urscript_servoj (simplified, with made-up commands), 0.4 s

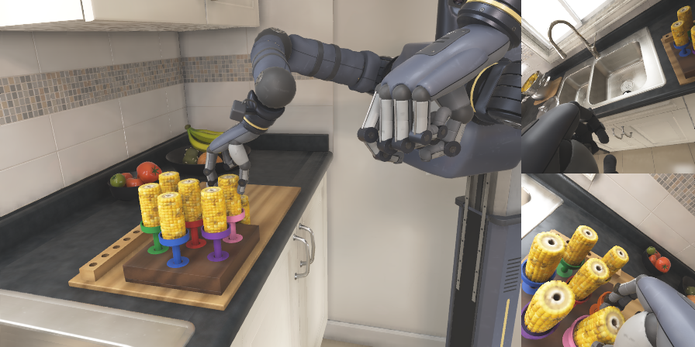R joints 108 2 -106 84 -102 97 -57, 557 15 162, 1 1 -100, 73 -69 0, 35, tips 15 21 124, 24 71 125, 6 71 125, -10 43 56, -22 42 51. L joints 114 89 -81 108 94 -85 11, 438 440 307, 0 0 -100, -99 17 0, 6, tips 17 -32 106, 18 -63 108, 7 -43 74, -10 -40 66, -22 -39 60. Torso joints 732. Base. Camera 684 791 437, -23 -92 -31, -96 26 -6
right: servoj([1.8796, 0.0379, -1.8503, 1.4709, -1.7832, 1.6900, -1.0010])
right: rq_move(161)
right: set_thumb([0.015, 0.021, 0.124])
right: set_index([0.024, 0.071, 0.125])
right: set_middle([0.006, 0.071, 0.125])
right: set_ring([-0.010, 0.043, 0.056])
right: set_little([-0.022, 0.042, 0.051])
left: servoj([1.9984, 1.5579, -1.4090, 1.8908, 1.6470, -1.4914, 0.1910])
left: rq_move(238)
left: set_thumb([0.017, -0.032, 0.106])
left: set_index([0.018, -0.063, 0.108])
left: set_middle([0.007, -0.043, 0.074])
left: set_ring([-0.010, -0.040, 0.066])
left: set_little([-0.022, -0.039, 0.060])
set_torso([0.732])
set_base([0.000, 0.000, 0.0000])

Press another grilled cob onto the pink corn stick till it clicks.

right: servoj([1.9028, 0.0395, -1.8322, 1.4605, -1.7595, 1.7089, -1.0280])
right: rq_move(201)
right: set_thumb([0.018, 0.048, 0.115])
right: set_index([0.022, 0.058, 0.122])
right: set_middle([0.006, 0.058, 0.121])
right: set_ring([-0.010, 0.043, 0.055])
right: set_little([-0.022, 0.041, 0.052])
left: servoj([1.9998, 1.5565, -1.4078, 1.8899, 1.6474, -1.4936, 0.1915])
left: set_index([0.018, -0.062, 0.108])
left: set_middle([0.007, -0.044, 0.073])
left: set_little([-0.022, -0.040, 0.059])
set_base([0.000, 0.000, 0.0005])
